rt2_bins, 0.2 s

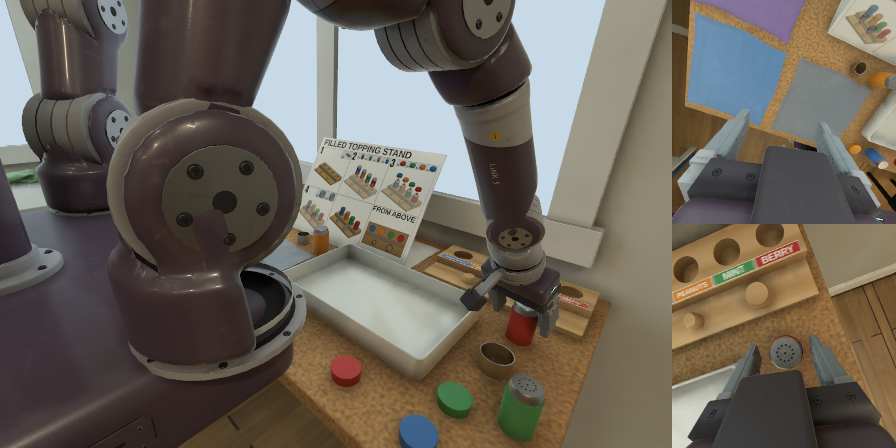R 522 -307 51, 48 -9 -87, -18 -98 0, 70. L 362 432 245, 8 2 -100, 18 -98 0, 94. Base. Camera -31 -401 393, 67 65 -37, 70 -71 2

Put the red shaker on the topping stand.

0 128 128 128 128 128 128 65 128 128 128 128 128 128 0 128 128 128
